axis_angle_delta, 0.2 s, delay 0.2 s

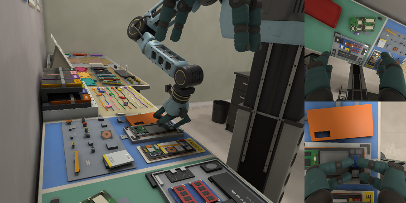R 166 -252 23, -12 -36 -93, -95 32 0, 6, tips 19 -12 107, 19 10 106, -19 16 109, -19 -15 109. L 449 22 350, 0 0 -100, 0 -100 0, 112, tips 19 66 131, 19 -66 131, -19 -66 131, -19 66 131. Base. Camera 726 201 356, -68 -66 -32, -71 70 7

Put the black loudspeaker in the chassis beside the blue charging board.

right position: 0.0 0.0 0.0; gripper: 2.4; thumb: 0.0 -0.9 0.2; index: 0.0 1.0 0.3; middle: 0.0 0.5 0.0; ring: 0.0 -0.5 0.0
left position: 0.0 0.0 0.0; rotation: -0.34 -0.89 0.29 0.1
base: 0.0 0.0 0.0
